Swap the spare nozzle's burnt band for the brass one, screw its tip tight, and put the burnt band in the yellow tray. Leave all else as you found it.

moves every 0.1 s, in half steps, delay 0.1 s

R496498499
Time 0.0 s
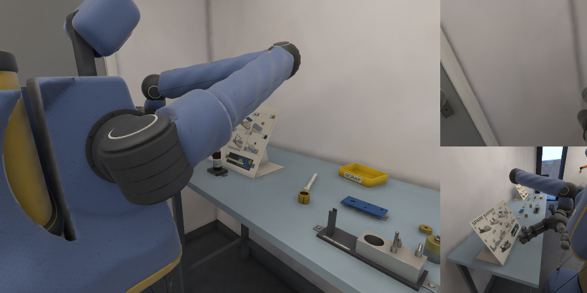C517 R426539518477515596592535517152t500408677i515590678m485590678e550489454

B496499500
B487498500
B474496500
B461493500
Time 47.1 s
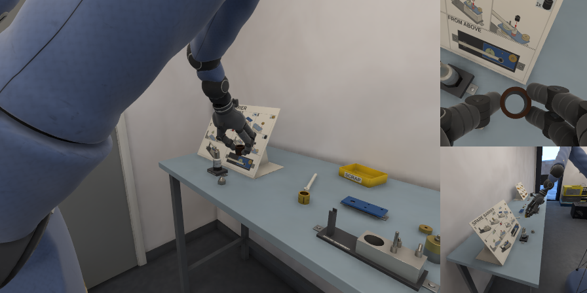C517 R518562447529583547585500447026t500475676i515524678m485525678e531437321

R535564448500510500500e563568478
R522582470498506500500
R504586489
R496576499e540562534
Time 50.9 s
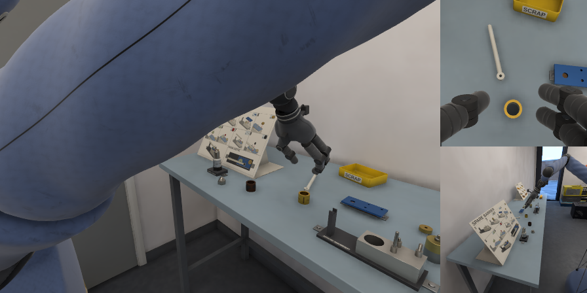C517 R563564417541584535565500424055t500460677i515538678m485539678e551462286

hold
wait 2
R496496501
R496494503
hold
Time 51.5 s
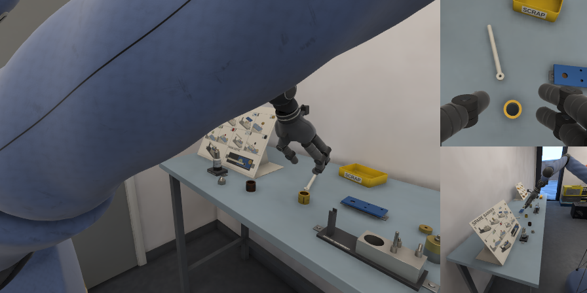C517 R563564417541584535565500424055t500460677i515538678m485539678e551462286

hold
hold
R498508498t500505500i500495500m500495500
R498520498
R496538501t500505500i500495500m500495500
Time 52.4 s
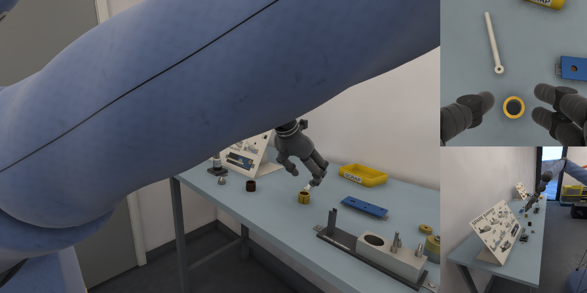C517 R563579417541584535565500424041t500468676i515532678m485532678e557474290

R494550499t500501500i500497500m500497500
R496534499t500503500i500498500m500498500
R498524500t500503500i500497500m500497500
R498512500t500502500m500498500
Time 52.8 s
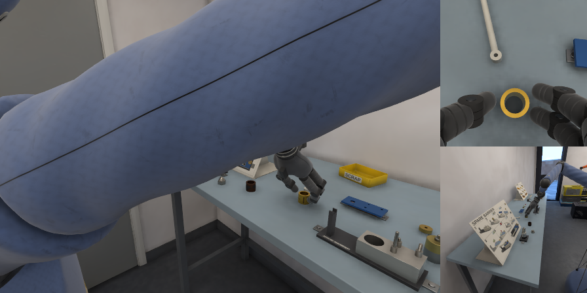C517 R563589417541584535565500424039t500469676i515530678m485530678e559478292

Rt500505499i500495499m500495499
Rt500501500i500499500m500499500
Rt500504499i500497499m500497499
Rt500507498i500495499m500495499
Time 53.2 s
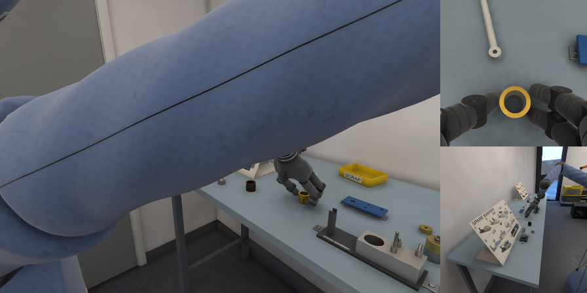C517 R563591417541584535565500424032t500472676i515527677m485527677e560479293

Rt500508498i500494499m500493499
Rt500506499m500495499
Ri500495499m500495499
Rt500506499i500495499
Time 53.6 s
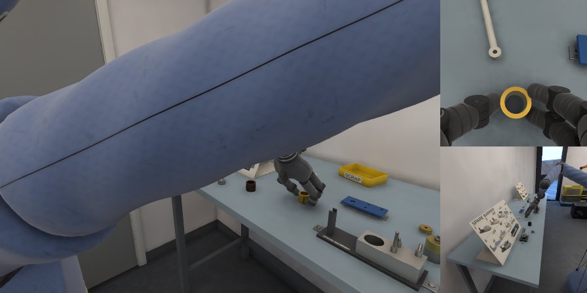C517 R563591417541584535565500424027t500475676i515525677m485525677e560479293

Rt500507498m500494499
Ri500494499
hold
R496492501t500508498m500494499
R496484501i500493498m500493498
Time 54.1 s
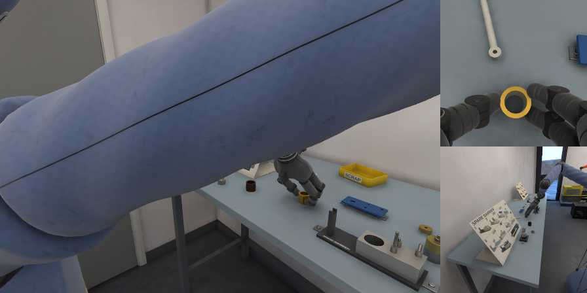C517 R563591417541584535565500424026t500475676i515524678m485524678e560479292

R498466500
R498448500
R492428503e484466486
R486414512e477454495
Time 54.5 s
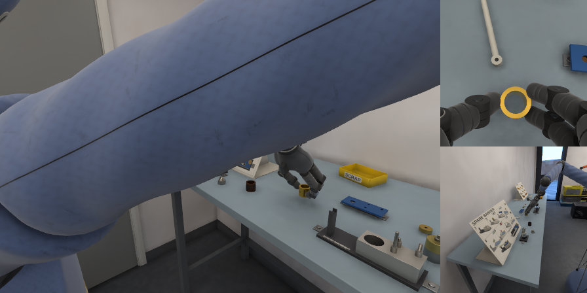C517 R562581417541584535565500424026t500475676i515524678m485524678e557474290

R470412529500496500500
R450430546500488500500
R436452558500484500500
R427474566498482500500e489474558
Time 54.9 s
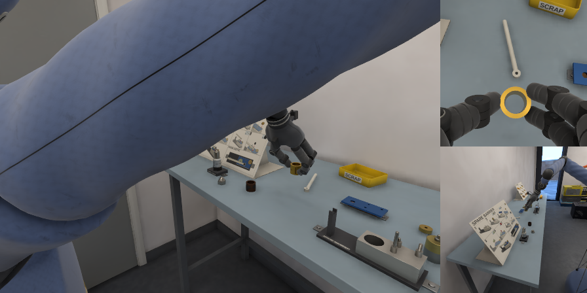C517 R555567424539584538569500428026t500475676i515524678m485524678e554467293

R424486568500482500500e488476565
R422486571500482500500e490482564
R422488569500482500500e492488564
R424488568500482500500e489490562
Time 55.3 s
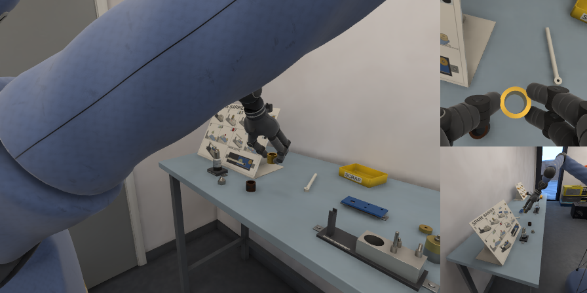C517 R539564439534584542578500437026t500475676i515524678m485524677e551460308

R424488570502482500500e489492562
R424488568502482500500e489494560
R424488568502482500500e485494563
R422488571500482502500e483496563
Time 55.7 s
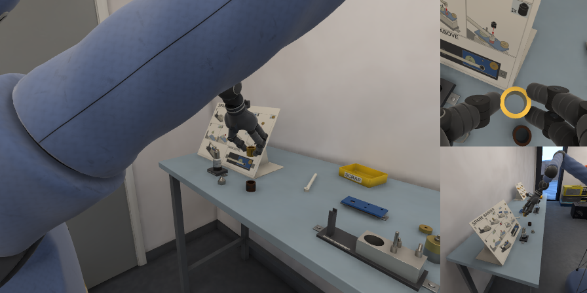C517 R523562454529584546585499448026t500475676i515524678m485524677e547457323

R422488571500480502500t500509497e481496564
R424488568500482500500
R427490566502482500500
R432494561502484500500
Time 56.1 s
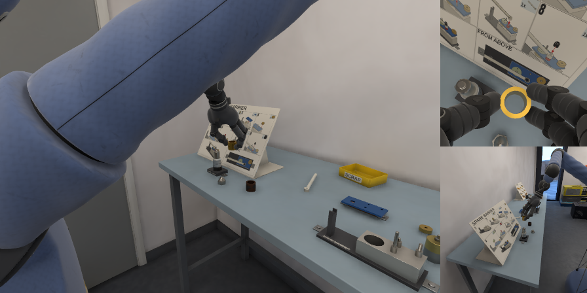C517 R507560470522584549591499460026t500475676i515524678m485524677e541454338

R443500551502488502500e484506551
R450508544
R460512532
R475510522
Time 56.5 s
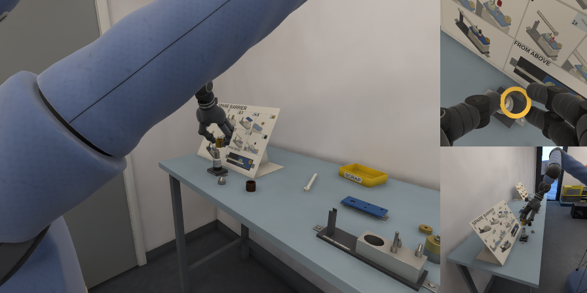C517 R495561480518584551594500466026t500476676i515524678m485524677e537454351

R486504512
R492500503
hold
hold
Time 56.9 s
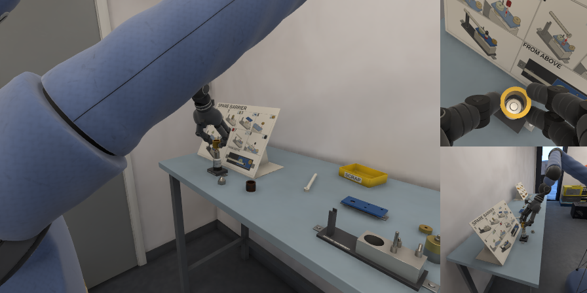C517 R493563483518584551594500466026t500476676i515524678m485524677e535455355

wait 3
R498498500
hold
hold
R498498498
hold
hold
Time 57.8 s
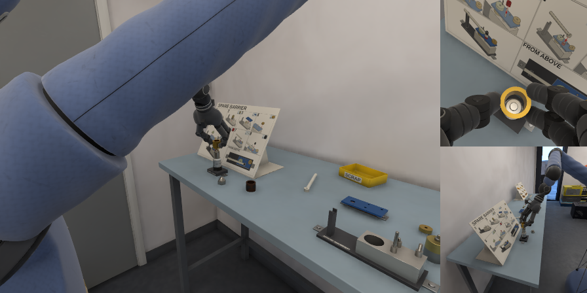C517 R493563483518584551594501466026t500476676i515524678m485524677e535455355

R496502501498500500500
R496504501496500501500
R496506501494500501500
R496508499494500501500
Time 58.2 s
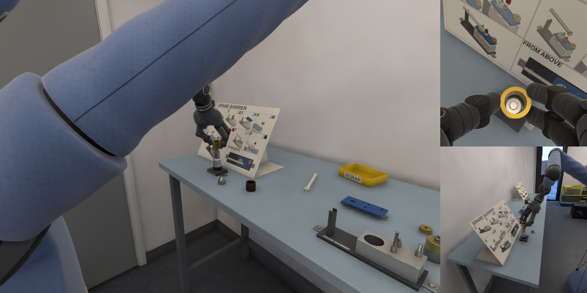C517 R493564483518585550594500466026t500476676i515524678m485524677e535456356

R496508499
R496508499
R496508501
R496508501
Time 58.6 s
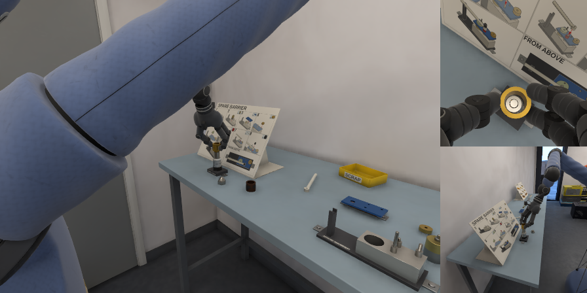C517 R493566482517586548594500466026t500476676i515524678m485524677e535456357

R498508500
R498508498
R498508498
R498508500
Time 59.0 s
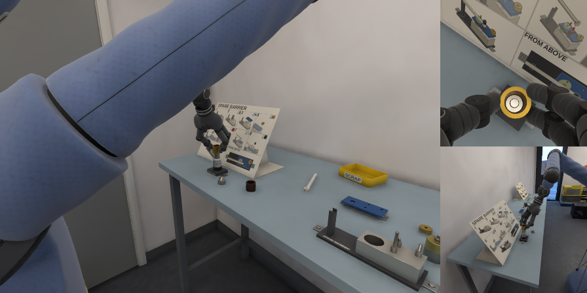C517 R493568482517586548594500466026t500475676i515524677m485524677e536458358

R498508500
R498508500
R498508498
R498508498
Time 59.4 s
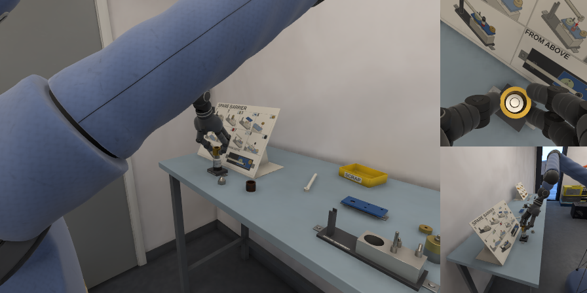C517 R493570482517586548594500466026t500475676i515524677m485524677e536459359

R498508500
R496510501
R496510499
R498508498
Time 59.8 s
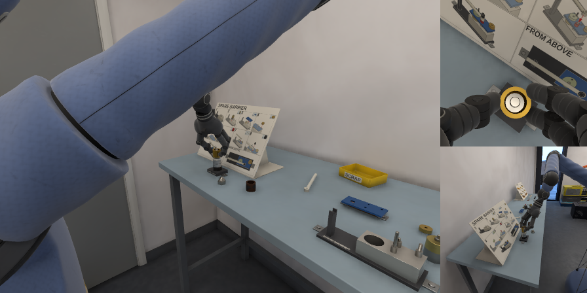C517 R493573482517586548594500466026t500475676i515524677m485524677e537460360

R498506500e504506499
R498506500e502504500
hold
R498498500
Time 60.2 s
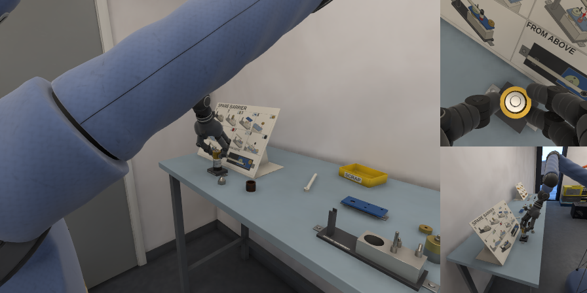C517 R493574482517586548594500466026t500476676i515524677m485524677e536461360

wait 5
Rt500507498i500496499m500495499
Rt500502500i500498500m500498500
Rt500499500i500501500m500501500
Rt500498500i500502500m500502500
Rt500497500i500504500m500504500
Rt500496500i500505500m500505500
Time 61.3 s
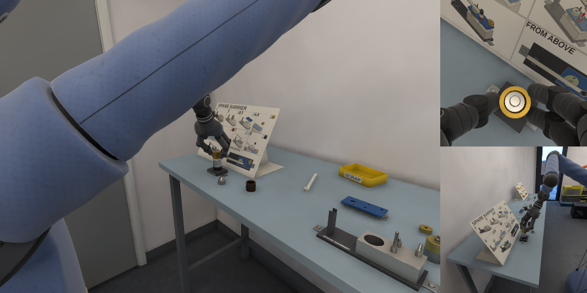C517 R493575482517586548594500466031t500473676i515526678m485526678e536461360

Rt500494500i500505500
R496496499m500503500
Ri500502500m500502500
hold
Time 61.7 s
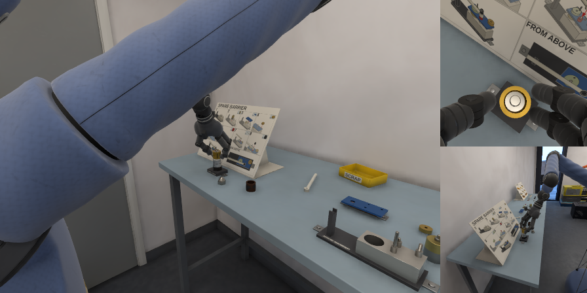C517 R493574482517586548594500466041t500467677i515531678m485531678e536460360

hold
Ri500501500
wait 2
R498488500498498500500
R498476500496498501500
R498456498494498503500
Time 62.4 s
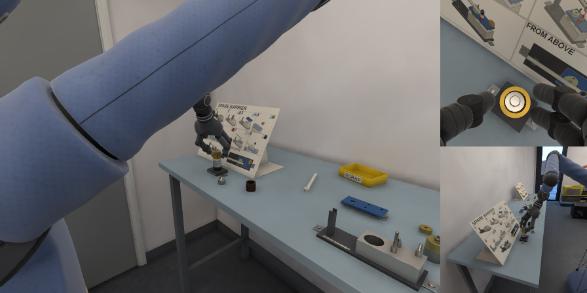C517 R493573482517587547594500467042t500467677i515532678m485531678e536460360

R499442492490496503500t500496500i500505500m500505500
R504450473482492503500t500495500m500506500
R507470452474486504500
R510486436471484507500
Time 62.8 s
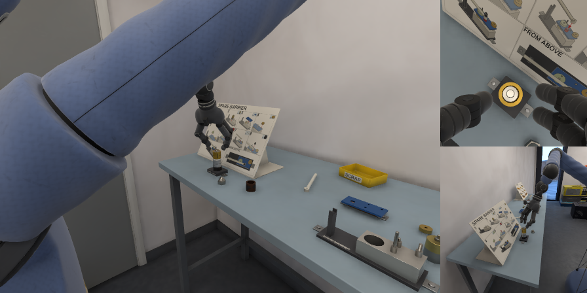C517 R494563476512592537596499473051t500463677i515536678m485536678e535454354

R513494429469484507500
R514508433467484507500e497490492
R509522442465484507500
R507548452469488507500
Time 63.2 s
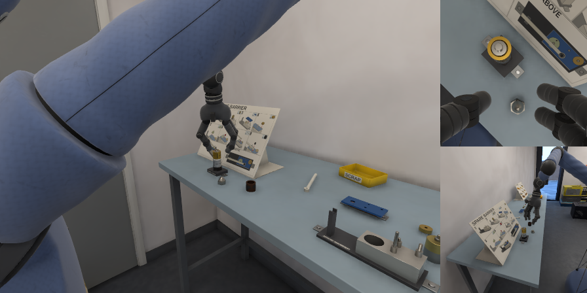C517 R497565461503599516599499485052t500462677i515536678m485537678e535452350

R504572463474490504500
R503580477480492503500
R499568492486494502500
R498548498492496501500
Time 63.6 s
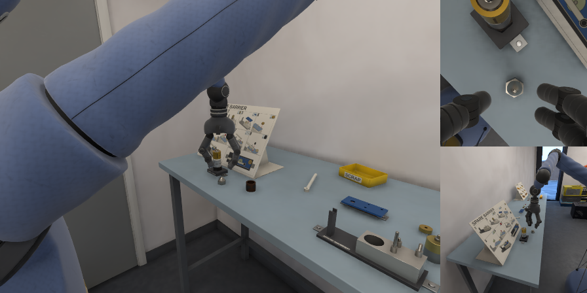C517 R498581456500600502600501491052t500462677i515536678m485537678e536459358

R496526501496498501500
R496510499
hold
R498498500
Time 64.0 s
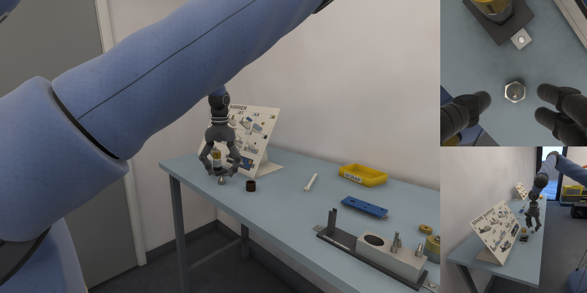C517 R498584456499600500600501492052t500462677i515536678m485537678e537461360

hold
R498500500t500504500i500496500m500496500
R498506500500500498500t500505500i500495500
R498514500t500505500m500496500
R498520500t500501500i500500501m500500501
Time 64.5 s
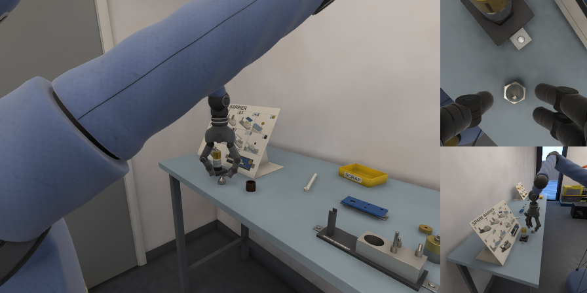C517 R498586456500600500600500492045t500466677i515533678m485534678e537461361

R498524500t500504499i500498500m500497500
R498524500t500501500
R498520500t500503499i500497499e501510508
R498516500t500502500i500497500m500497500
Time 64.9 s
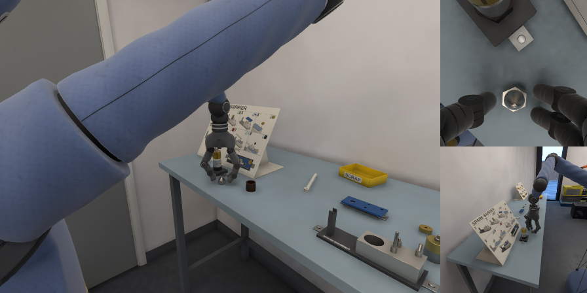C517 R498592456500600499600500492040t500468676i515531678m485531678e538464363

R496510501502500498500t500501500i500499500m500499500
R496506501t500505499i500496499m500496499
Rt500500501i500500501m500499500
Rt500504499i500497499m500496499
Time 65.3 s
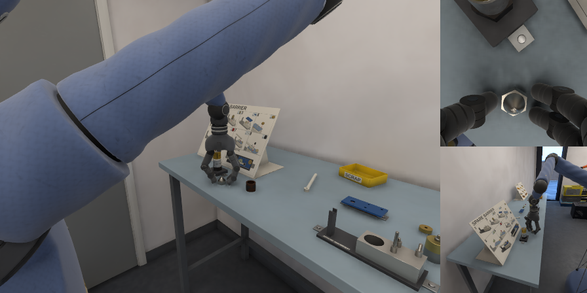C517 R498593456501600500600499492034t500471676i515528678m485528677e538465363

Rt500508498i500494499m500494499
Rt500511497i500492498m500492498
R498502498i500493499m500493499
Rt500507499i500494499m500493499
Rm500492499
